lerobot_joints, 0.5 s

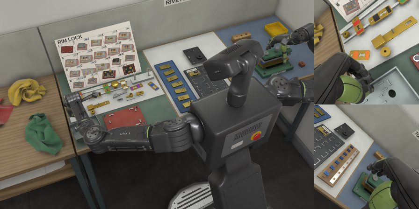R joints 107 117 -86 122 91 -73 6, 301 -488 1102, 0 1 -100, 100 -1 0, 96, tips 15 -12 123, 21 106 124, 4 106 125, -13 107 122, -28 104 102. L joints 61 53 -65 56 75 -59 1, 564 462 867, -26 0 -97, -97 0 26, 0, tips 15 -40 124, 23 -52 124, 6 -52 125, -10 -41 57, -21 -40 52. Torso joints 470. Base. Camera -518 570 2169, 58 -29 -76, -46 -89 -2
{"right_j1.pos": 106.8, "right_j2.pos": 116.9, "right_j3.pos": -85.6, "right_j4.pos": 122.1, "right_j5.pos": 90.6, "right_j6.pos": -73.4, "right_j7.pos": 6.1, "right_grip.pos": 100, "right_thumb_x.pos": 15.0, "right_thumb_y.pos": -12.0, "right_thumb_z.pos": 123.1, "right_index_x.pos": 21.1, "right_index_y.pos": 105.6, "right_index_z.pos": 124.2, "right_middle_x.pos": 3.9, "right_middle_y.pos": 106.3, "right_middle_z.pos": 125.3, "right_ring_x.pos": -12.5, "right_ring_y.pos": 106.7, "right_ring_z.pos": 121.6, "right_little_x.pos": -28.1, "right_little_y.pos": 104.4, "right_little_z.pos": 102.2, "left_j1.pos": 60.7, "left_j2.pos": 52.9, "left_j3.pos": -65.4, "left_j4.pos": 56.4, "left_j5.pos": 74.8, "left_j6.pos": -58.9, "left_j7.pos": 0.7, "left_grip.pos": 0, "left_thumb_x.pos": 15.2, "left_thumb_y.pos": -40.2, "left_thumb_z.pos": 123.8, "left_index_x.pos": 22.7, "left_index_y.pos": -52.1, "left_index_z.pos": 124.5, "left_middle_x.pos": 6.1, "left_middle_y.pos": -52.4, "left_middle_z.pos": 125.3, "left_ring_x.pos": -9.6, "left_ring_y.pos": -40.5, "left_ring_z.pos": 57.2, "left_little_x.pos": -21.4, "left_little_y.pos": -40.1, "left_little_z.pos": 52.1, "t1.pos": 470.1, "forward.pos": 0.0, "left.pos": 0.0, "turn_left.pos": 0.0}

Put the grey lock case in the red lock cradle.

{"right_j1.pos": 106.8, "right_j2.pos": 117.0, "right_j3.pos": -85.7, "right_j4.pos": 122.0, "right_j5.pos": 90.6, "right_j6.pos": -73.3, "right_j7.pos": 6.0, "right_grip.pos": 100, "right_thumb_x.pos": 14.9, "right_thumb_y.pos": -12.0, "right_thumb_z.pos": 123.1, "right_index_x.pos": 21.1, "right_index_y.pos": 105.6, "right_index_z.pos": 124.2, "right_middle_x.pos": 3.9, "right_middle_y.pos": 106.3, "right_middle_z.pos": 125.3, "right_ring_x.pos": -12.6, "right_ring_y.pos": 106.7, "right_ring_z.pos": 121.6, "right_little_x.pos": -28.2, "right_little_y.pos": 104.3, "right_little_z.pos": 102.2, "left_j1.pos": 62.3, "left_j2.pos": 53.3, "left_j3.pos": -67.9, "left_j4.pos": 56.8, "left_j5.pos": 76.1, "left_j6.pos": -59.0, "left_j7.pos": 1.3, "left_grip.pos": 0, "left_thumb_x.pos": 22.4, "left_thumb_y.pos": -86.2, "left_thumb_z.pos": 91.8, "left_index_x.pos": 18.4, "left_index_y.pos": -30.6, "left_index_z.pos": 111.8, "left_middle_x.pos": 3.1, "left_middle_y.pos": -27.4, "left_middle_z.pos": 109.3, "left_ring_x.pos": -10.2, "left_ring_y.pos": -43.2, "left_ring_z.pos": 55.5, "left_little_x.pos": -21.4, "left_little_y.pos": -41.1, "left_little_z.pos": 51.1, "t1.pos": 470.6, "forward.pos": 0.0, "left.pos": 0.0, "turn_left.pos": 0.0}
